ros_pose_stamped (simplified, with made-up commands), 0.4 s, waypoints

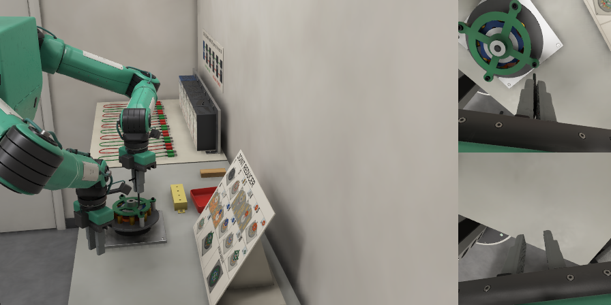R 348 -239 120, -1 1 -100, 70 -72 -1, 26. L 436 -15 180, -1 0 -100, 73 -68 0, 5. Base. Camera 609 -1414 843, 6 93 -37, 100 -6 1
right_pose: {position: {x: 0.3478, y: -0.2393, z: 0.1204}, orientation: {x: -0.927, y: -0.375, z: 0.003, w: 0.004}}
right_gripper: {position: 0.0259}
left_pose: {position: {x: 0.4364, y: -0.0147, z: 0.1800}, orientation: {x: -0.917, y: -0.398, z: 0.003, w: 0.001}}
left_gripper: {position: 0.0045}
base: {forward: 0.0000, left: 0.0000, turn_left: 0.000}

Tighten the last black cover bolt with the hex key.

right_pose: {position: {x: 0.3476, y: -0.2390, z: 0.1205}, orientation: {x: -0.927, y: -0.375, z: 0.003, w: 0.004}}
left_pose: {position: {x: 0.4378, y: -0.0112, z: 0.1743}, orientation: {x: -0.918, y: -0.396, z: 0.003, w: 0.001}}
left_gripper: {position: 0.0003}
